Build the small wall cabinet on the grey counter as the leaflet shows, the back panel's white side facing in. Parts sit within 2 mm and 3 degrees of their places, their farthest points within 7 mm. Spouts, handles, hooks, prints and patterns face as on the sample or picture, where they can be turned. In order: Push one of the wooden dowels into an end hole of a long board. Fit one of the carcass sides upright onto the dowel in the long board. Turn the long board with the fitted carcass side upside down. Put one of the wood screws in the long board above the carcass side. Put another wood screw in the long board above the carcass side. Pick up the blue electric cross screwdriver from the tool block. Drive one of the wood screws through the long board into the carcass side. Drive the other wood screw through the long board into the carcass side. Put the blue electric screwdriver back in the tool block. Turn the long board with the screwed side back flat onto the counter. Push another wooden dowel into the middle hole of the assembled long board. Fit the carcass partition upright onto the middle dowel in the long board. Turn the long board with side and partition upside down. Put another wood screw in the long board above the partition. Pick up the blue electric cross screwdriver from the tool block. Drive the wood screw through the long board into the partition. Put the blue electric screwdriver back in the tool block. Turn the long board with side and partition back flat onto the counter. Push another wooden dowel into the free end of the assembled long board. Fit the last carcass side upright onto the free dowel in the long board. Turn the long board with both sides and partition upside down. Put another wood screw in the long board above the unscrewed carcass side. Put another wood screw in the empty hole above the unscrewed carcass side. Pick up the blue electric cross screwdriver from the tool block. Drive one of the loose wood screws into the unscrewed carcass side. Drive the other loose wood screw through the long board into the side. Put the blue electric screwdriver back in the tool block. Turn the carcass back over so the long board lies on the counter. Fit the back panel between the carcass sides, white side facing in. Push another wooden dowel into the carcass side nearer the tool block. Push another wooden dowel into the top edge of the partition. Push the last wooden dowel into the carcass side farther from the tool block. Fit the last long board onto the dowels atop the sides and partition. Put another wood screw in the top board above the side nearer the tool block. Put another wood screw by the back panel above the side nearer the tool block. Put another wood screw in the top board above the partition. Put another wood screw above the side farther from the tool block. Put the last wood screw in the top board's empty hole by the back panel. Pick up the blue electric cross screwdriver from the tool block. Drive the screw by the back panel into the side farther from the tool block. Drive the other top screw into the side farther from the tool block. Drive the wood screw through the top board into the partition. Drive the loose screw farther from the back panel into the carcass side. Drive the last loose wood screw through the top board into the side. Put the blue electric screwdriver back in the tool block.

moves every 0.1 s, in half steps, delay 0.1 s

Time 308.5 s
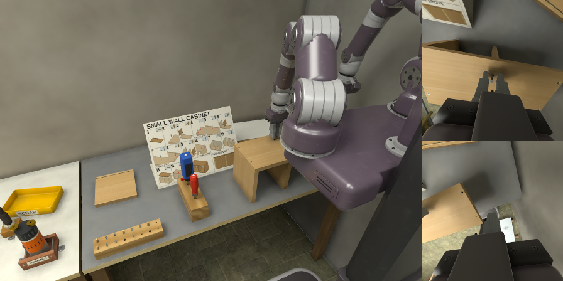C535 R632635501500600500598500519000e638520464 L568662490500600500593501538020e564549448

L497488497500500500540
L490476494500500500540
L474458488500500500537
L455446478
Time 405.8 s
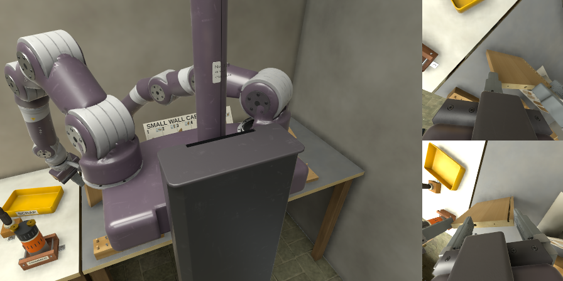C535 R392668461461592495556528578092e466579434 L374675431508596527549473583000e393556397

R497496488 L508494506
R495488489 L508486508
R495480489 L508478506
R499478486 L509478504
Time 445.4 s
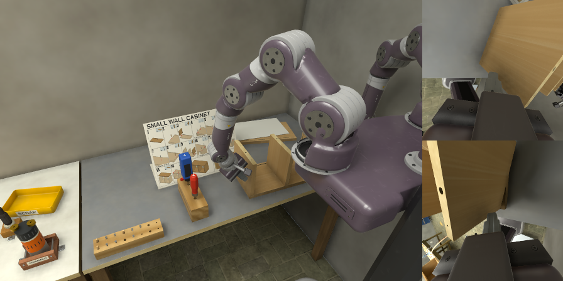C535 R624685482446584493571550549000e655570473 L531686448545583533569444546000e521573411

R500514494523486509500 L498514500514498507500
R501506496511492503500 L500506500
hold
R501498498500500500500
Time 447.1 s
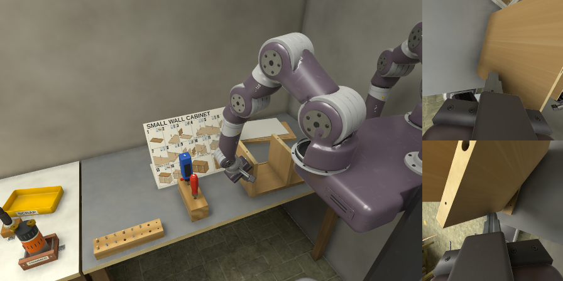C535 R618688477441581504564543564000e653574467 L536690453543581539574443536000e525578411

hold
R501500498
hold
R506498500 L501496498
R511496503 L495494497
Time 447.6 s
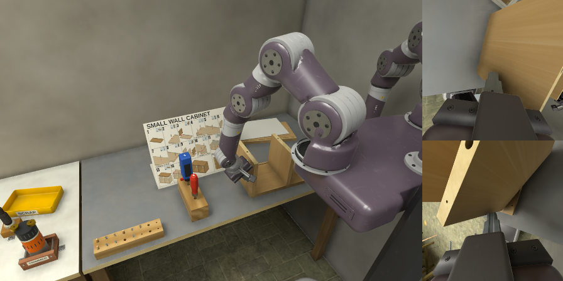C535 R618688477441581504564543564000e653574467 L536690453543581540574443536000e525578411

R518490506 L488488495
R520482505 L483480492
R516470504 L485470491
R511462503 L488464493
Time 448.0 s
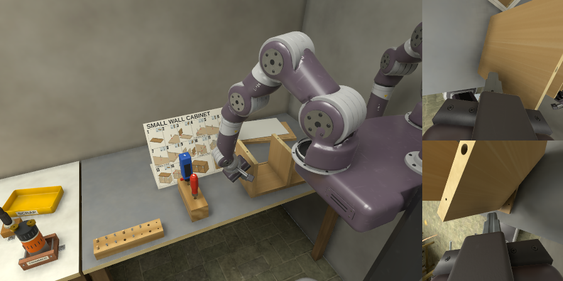C535 R622686478441581504564543564000e656572467 L533688452544581540574443536000e524576411

R507464502 L491462496
R504470501 L495468497
R504482499 L500482498
L501494498
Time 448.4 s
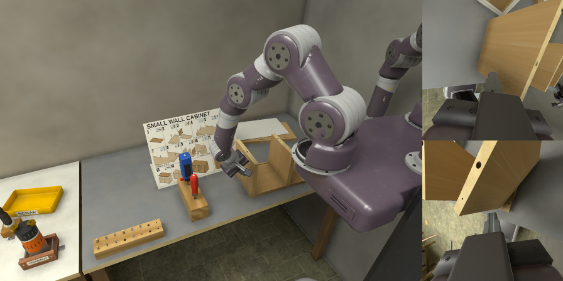C535 R623679479441581504564543564000e657565467 L531680451544581540573442536000e523569409

R500498498
hold
hold
hold
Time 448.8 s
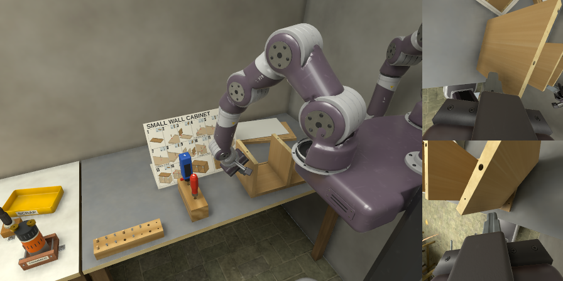C535 R623678479441581504564543564000e657564467 L531680451544581540573442536000e523569409

R497500497 L504502499
R490504494 L511506501
R483508492 L518510506
R479508489 L522514507500500498500
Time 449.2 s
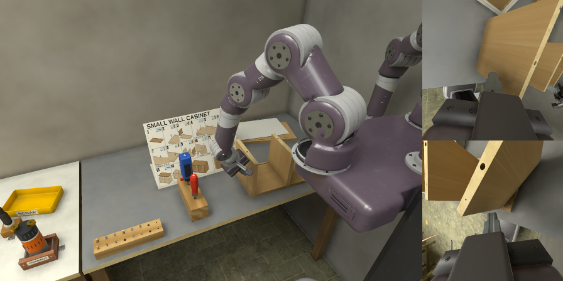C535 R622679478441581504564543564000e656565467 L533681452544581540573442536000e523569410

R479500491 L522506507
R482488494501500498500 L518492508
R487468499 L512470507
R494450501498500500500 L506450507
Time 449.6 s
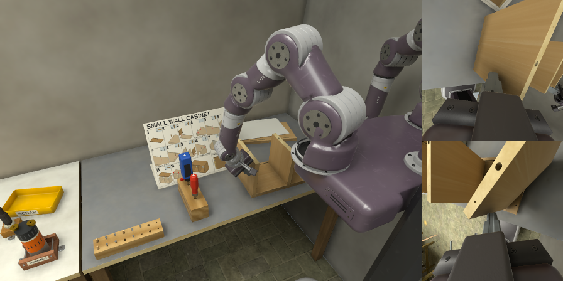C535 R617678477442581504564542564000e652564466 L536682454544581539573442536000e526571411

R500442506496500501500 L503442505498500499500
R500440508493500498500 L504440507493500496500
R498442509486500495500 L501442510486500493500
R497444511480500495500 L501446510481500490500
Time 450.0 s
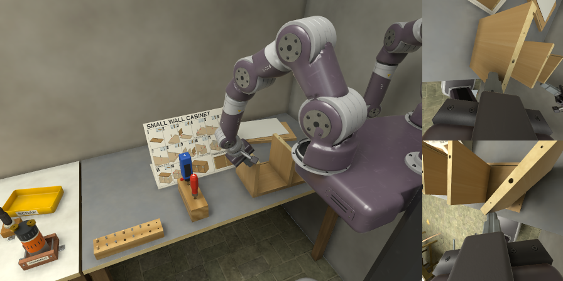C535 R617666478444583501565544562000e650553465 L537670455545582536573443539000e527561412

R497450511474500494500 L500454508474500488500
R498460507471500493500 L499464504472500488500
R500474502480500493500 L500478500480500493500
R502486500488498495500 L500490498488500495500
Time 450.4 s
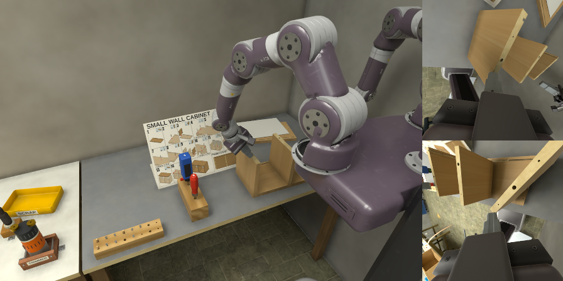C535 R616657480448584486568551553000e648543469 L536662457551584521569446549000e526552417

hold
R500498498498500500500
R500498498
hold
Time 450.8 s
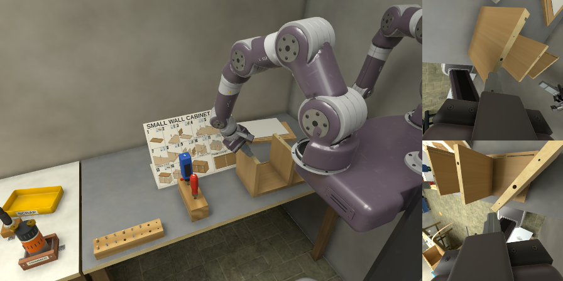C535 R616656480449584482568552551000e647542470 L536661457552583518568447551000e525552419

hold
hold
R500500502499506494540
R500502506497514486540
R497506513495524479538
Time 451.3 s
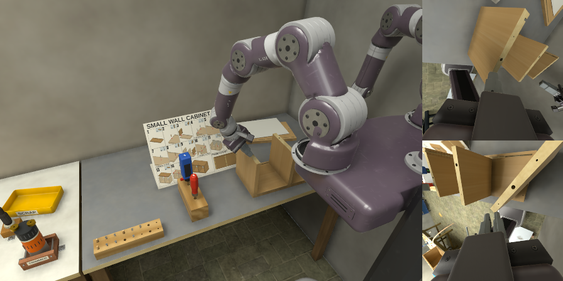C535 R616656481451585483571551548025e646541470 L536661457552583518568447551000e525552419

R497510519495534470500
R496512526495546462500
R497512528496552458500
R497510530498552459500
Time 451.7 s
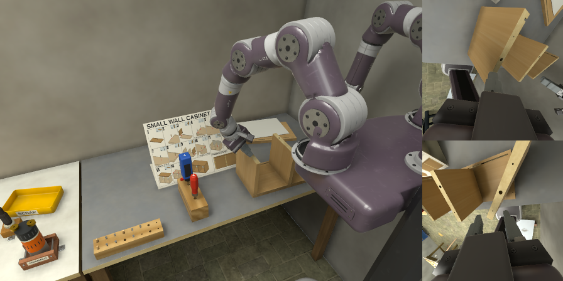C535 R615659486469594490592533522048e639539470 L536661457552583518568447551000e525552419

R497508528501552463500
R496508526504548468500
R497508521506542474500 L501496498
R498504515506530482500
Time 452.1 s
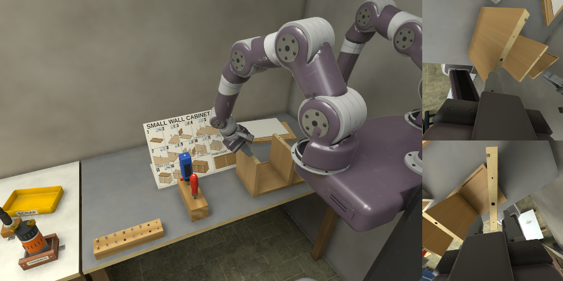C535 R614661492492600497599507487048e627538473 L536661457552583518568447551000e525552419

R500500508505518488500
R503500503502510493500
R502500500501504498500
hold
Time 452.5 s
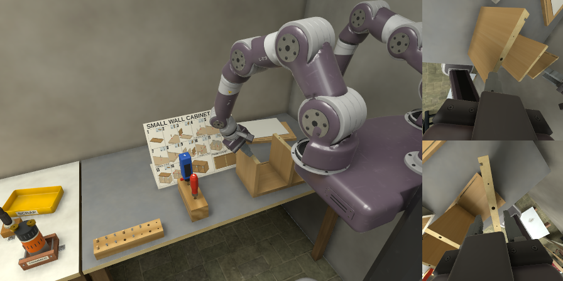C535 R614662494500600500597500475048e623539472 L536661457552583518568447551000e525552418

hold
hold
R502504493
R506512490
R506524490
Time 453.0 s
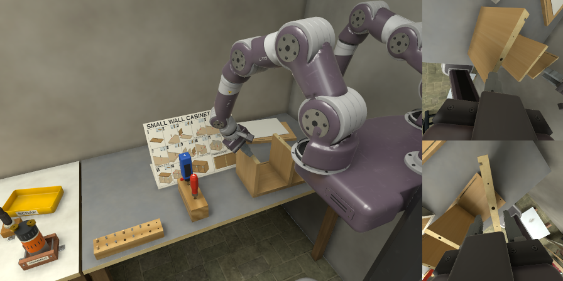C535 R614662493500600501597500475048e622539472 L536661457552583518568447551000e525552418

R506534492
R503538495
R501538498
R501538498
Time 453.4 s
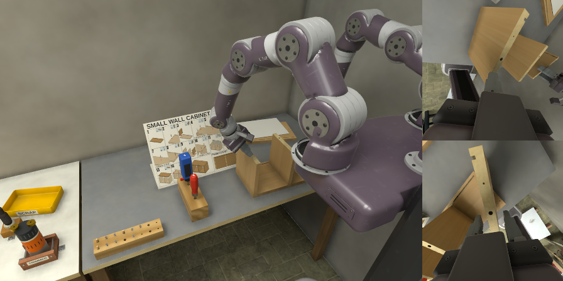C535 R615670492500600500597500475048e622545474 L536661457552583518568447551000e525552418

R503536495
R501528498
R501520498
hold
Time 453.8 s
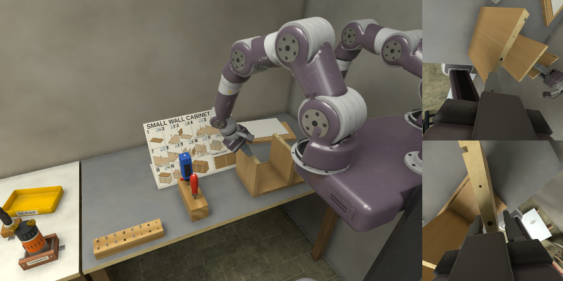C535 R615678492500600500597500475048e621553476 L536661457552583518568447551000e525552418

hold
hold
hold
R500498500498500500460
R500498500498500500460
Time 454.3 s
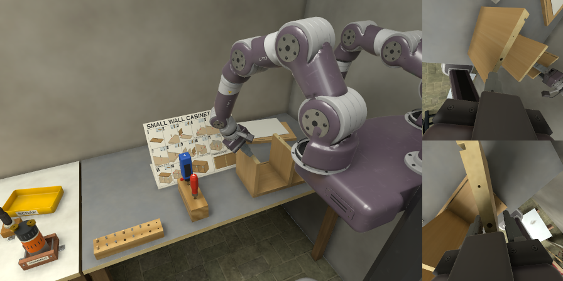C535 R615678492500600500597500475048e621554476 L536661457552583518568447551000e525552418

R501500498500500500467
hold
hold
hold
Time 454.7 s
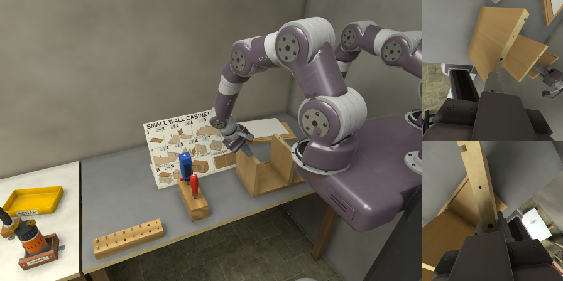C535 R615678492500600500597500475022e621554476 L536661457552583518568447551000e525552419

R503500497500490500500
R505500497500482500500
R505500497500476500500
R508500498500474500500
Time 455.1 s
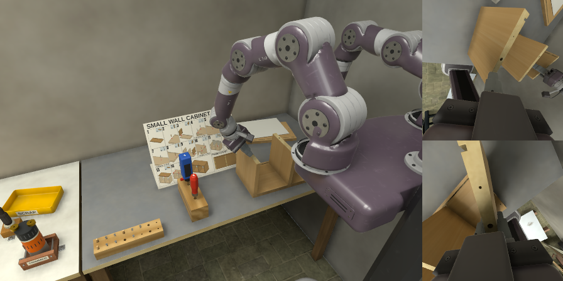C535 R615678492500600500599500483022e622554476 L536661457552583518568447551000e525552419

R508500498500472500500
R508500498502472500500
R508500498500472500500
R508500498500470500500
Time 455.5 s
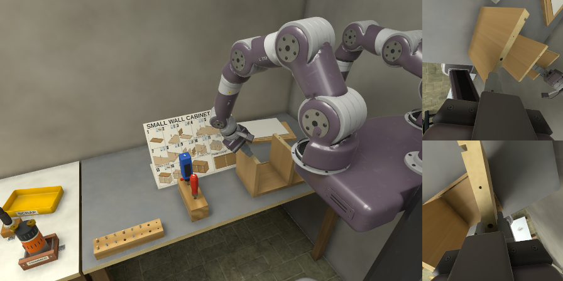C535 R616678492499600500600501503022e622554477 L536661457552583518568447551000e525552419

R506500499502470500500
R506500499502472500500
R506500499500472500500
R506500499500474500500
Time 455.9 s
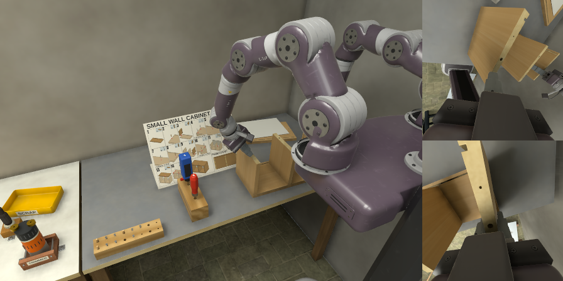C535 R618678492500600500597500524022e623554477 L536661457552583518568447551000e525552419

R504506499500482500500
R503512497
R501516498500496500500
hold
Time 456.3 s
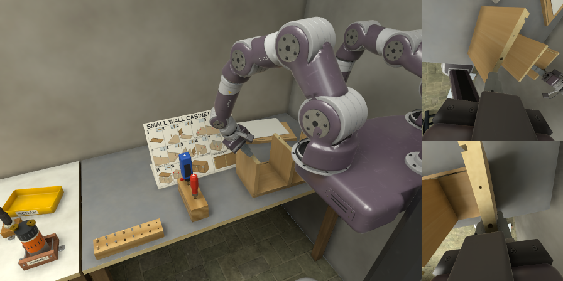C535 R618678492500600500594500533022e624554477 L536661456552583518568447551000e525552419

R501512498
R501508498
R501504498
hold
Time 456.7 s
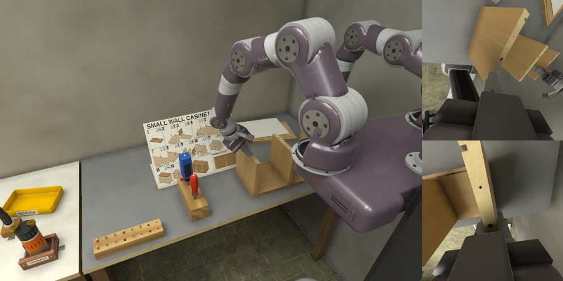C535 R618678492500600500594500534022e624554477 L536661457552583518568447551000e525552419

L501498498
hold
hold
R501500498500500500526
R503498497
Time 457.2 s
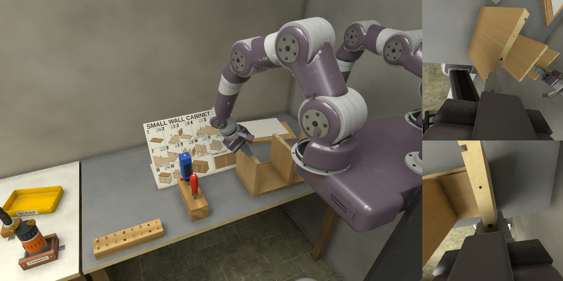C535 R618678492500600500594500534022e624554477 L536661457552583518568447551000e525552419

hold
R501496498
hold
hold
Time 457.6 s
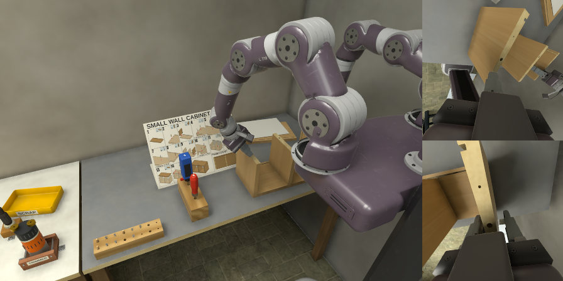C535 R618678492500600500594500534048e624554477 L536661457552583518568447551000e525552418

hold
hold
R501490498 L494494493504504509500
R501476498 L486486487509506518500
R501458498 L479478481513508528500
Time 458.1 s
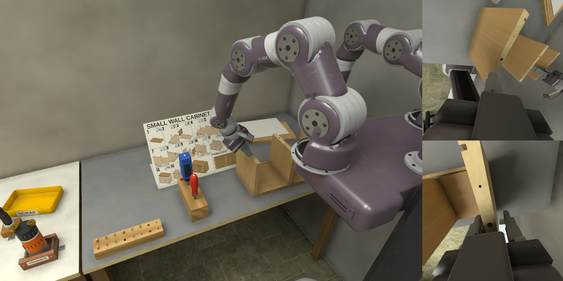C535 R618677492500600500594500534048e624553477 L535661456550585519570448549000e526551418

R502444500 L471476476517510533500
R508434498501500504500 L476480479514510530500
R515434494500502508500 L484484485510508522500
R521450493499504513500 L492490492505504513500
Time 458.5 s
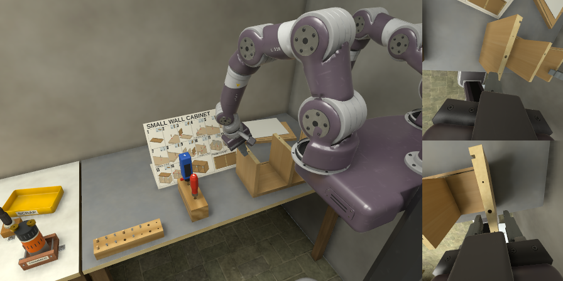C535 R619666492499600501594501534048e626542474 L530657452533591526582459539000e530542411

R523470494498504517500e547474497
R523478494499504521500
R525482492500506525500 L500500500
R532486488500508533500
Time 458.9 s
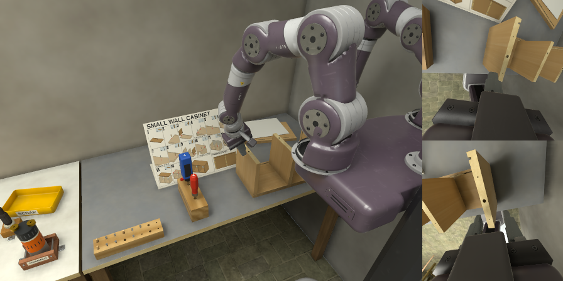C535 R623658491486599501594513531048e636535472 L529655452528592527585463537000e531541409

R540488486499508537500
R536494487501506529500
R527498491502504516500
hold
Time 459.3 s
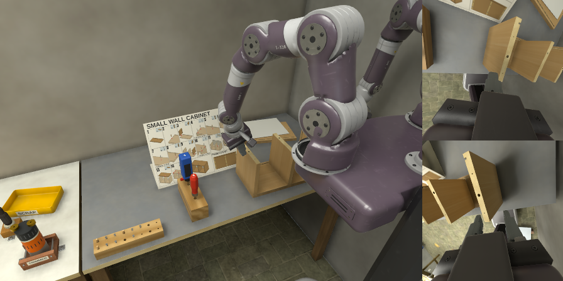C535 R631655489463593503590535526048e652536468 L529655452528592527585463537000e531541409

R501498498
hold
hold
hold
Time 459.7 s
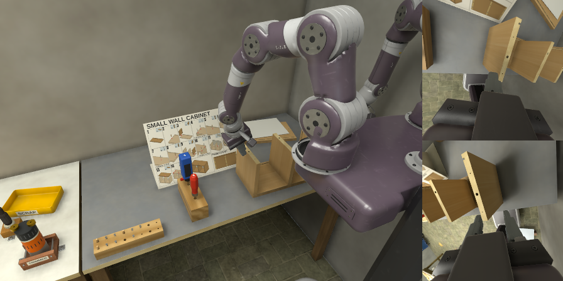C535 R632655489461592504589537526048e654537467 L529656452528592527585463537000e531541409

hold
hold
R500510498499500502460 L501510498500500498500
R497524497497500503460 L504524499501500496500
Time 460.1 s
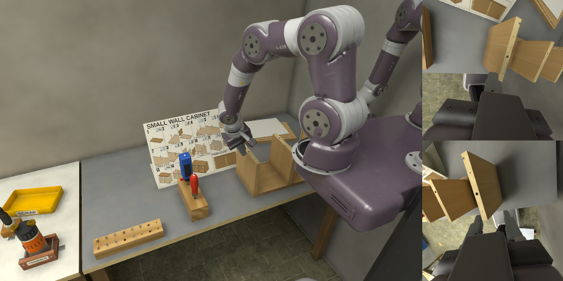C535 R633655489461592504589537526048e654537467 L529655452528592527585463537000e531541409

R495542497497502505470 L506542500500498494500
R496556499496504507500 L506558500500496494500
R495566497496504507500 L508568498502496491500
R495572497496504507500 L510574498502496491500
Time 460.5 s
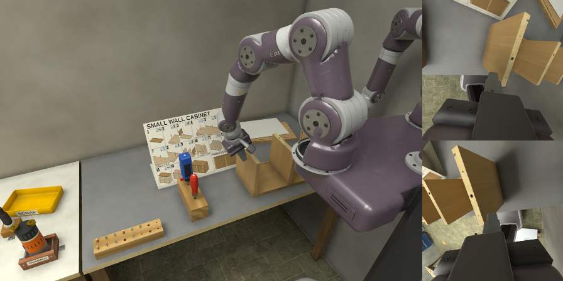C535 R632664489457590501588541524000e655546470 L530665452532591528583460538000e529549412

R493572498496504507500 L510576499502496491500
R493574496494504508500 L510576499502496491500
R493574498494504508500 L508576500502496491500
R493574498496504507500 L508578498502496491500
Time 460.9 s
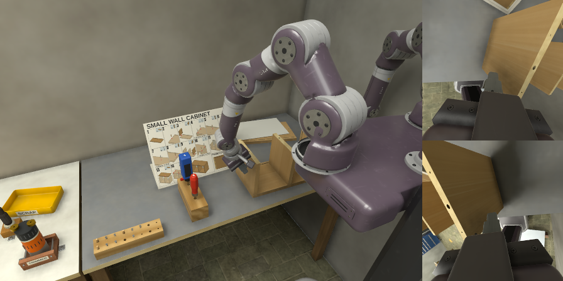C535 R630681489452588498586547519000e657563474 L532681452538588529579453540000e526566414

R493572498496504507500 L508574500502494491500
R495572497496504507500 L508574500502494491500
R496566499498504507500 L508568498502496491500
R496556499498504507500 L508560498502496493500
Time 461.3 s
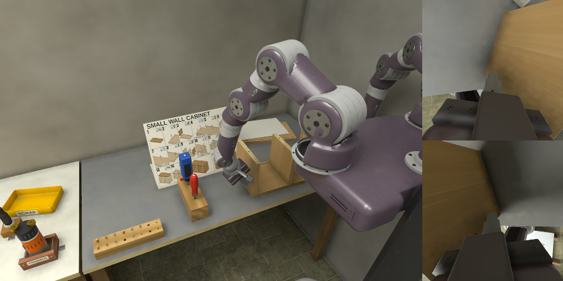C535 R629697489447585495583553515000e658582474 L534698453543585531574447542000e524585414

R498540499 L504542499501496496500
R500522498499502502500 L502522500
R500508498 L500508500
L501502498
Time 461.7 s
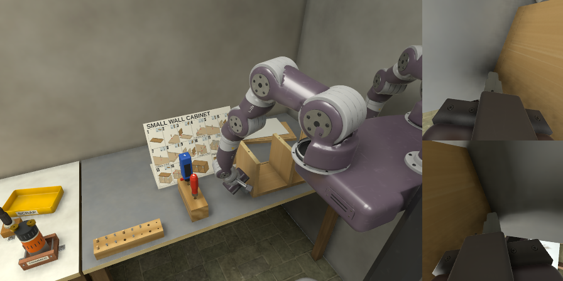C535 R628707489444582494582557512000e659593473 L535708453546583532571444543000e524596413

hold
hold
hold
R500506498 L502504500
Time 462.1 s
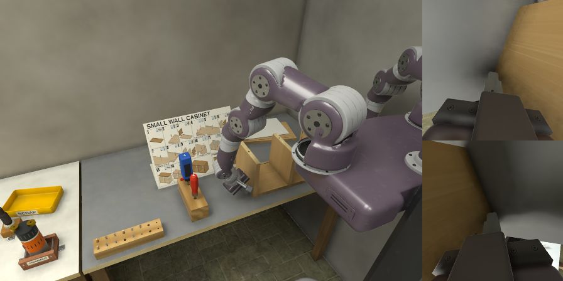C535 R628707489444582494582557512000e658593473 L535708453546583532571444543000e524596413

R497512497 L504512499
R493516496 L508518500
R490518492 L511518501502500500500
R486512493 L515514502
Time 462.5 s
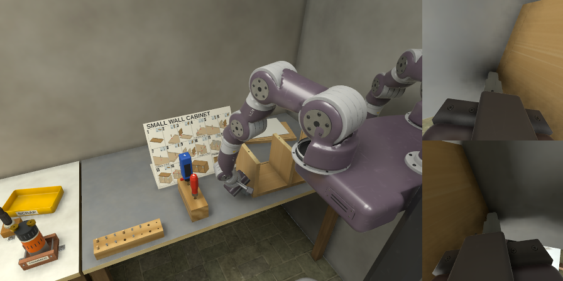C535 R627710488444582494581557512000e658596472 L536711453546583532571444543000e525599413

R485504491 L516504504
R486500493 L516502504
R485500491500500500500 L516502506
L516502504
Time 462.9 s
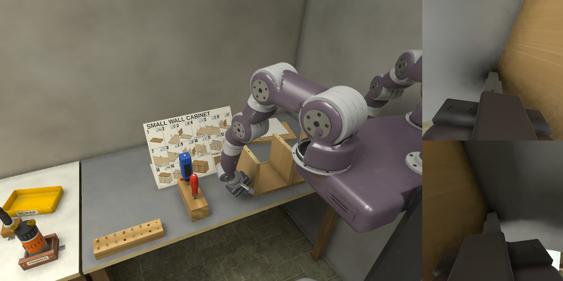C535 R625711488445583495582556513000e656598471 L538712453545583532571444543000e527600414

R486500493
hold
hold
hold
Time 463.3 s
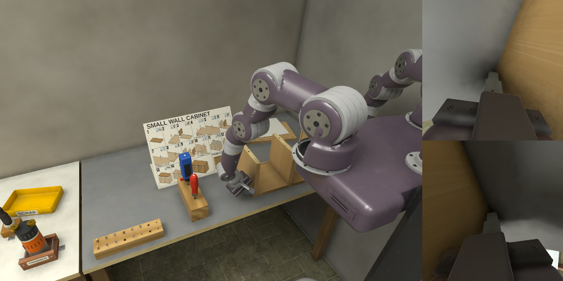C535 R625711488446584495583555513000e655597471 L538712453545583532572445543000e527600414

R488494486 L515498500
R490488484497500503500 L516490496499500496500
R492478475493500504500e499480513 L519480487497500495500
R494468468491500504500 L523472476496498493500
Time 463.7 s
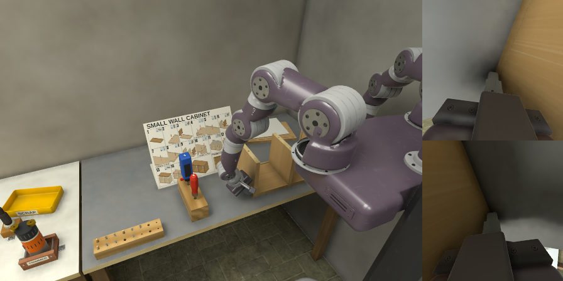C535 R625710488447584495583554513000e655596472 L538711453545584531572446544000e527599414

R495462456490500502500 L526466465494498491500
R497460449488498503500 L528462456491498490500
R496460445486498503500 L530462449491498490500
R496460441486498501500 L530462447491500490500
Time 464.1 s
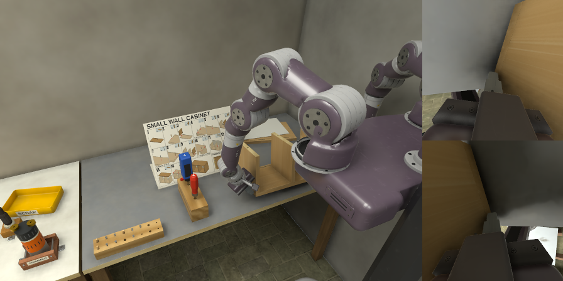C535 R627703481448585490584553510000e656587474 L540704446546585527570447548000e526590414

R497458439486498501500 L531462445491500488500
R499458438486498501500 L533460442489498488500
R499458438486498501500 L532462440489498490500
R500458434484498502500 L534462440489498490500
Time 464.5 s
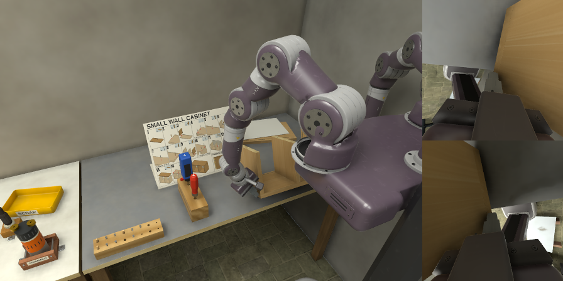C535 R629695472451586483586551507000e657578475 L543696435548585521568449553000e524580411

R500458436486498501500 L536462437489498488500
R499458438486498501500 L533462442491498488500
R496456450486500501500 L528458454491498490500
R490452468488500503500 L522456472494498491500
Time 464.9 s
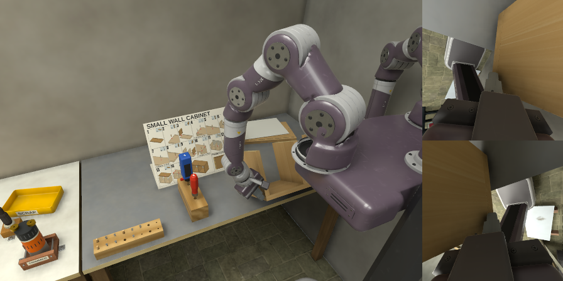C535 R631687461454585475587548505000e658570474 L546688424551585515565451558000e523571407

R483456492 L514460499
R476462512 L505466521
R471470526500502506500 L501474535503500495500
R470476530502502508500 L498480540505500497500
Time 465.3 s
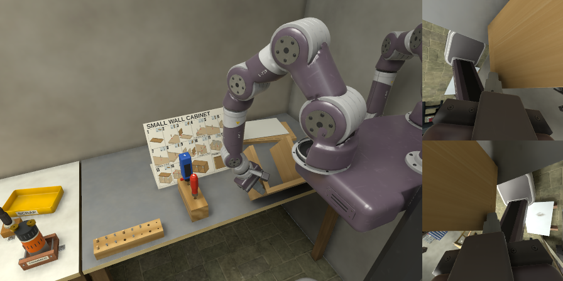C535 R630679463455585473588548504000e656562475 L544680425551585514564451559000e523563408

R472484530 L497488538505500497500
R474490527501500506500 L499494535506500499500
R474496527501502506500 L498498533
R475500525501502506500 L498502533506498499500
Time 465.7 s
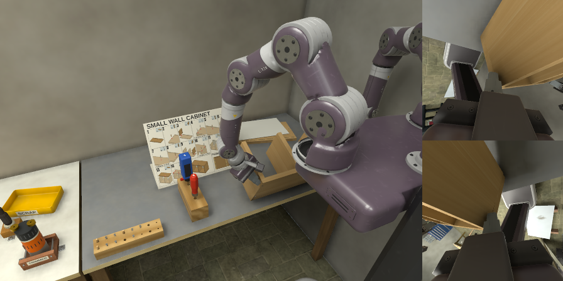C535 R626675471453585475587549506000e654559476 L541676433551584516565450557000e523561410

R476502527503502505500 L498504533506498499500
R475504525503502505500 L498506532504498501500
R475506525503502503500 L498506532504498501500
R479506522503502503500 L499508529504500501500
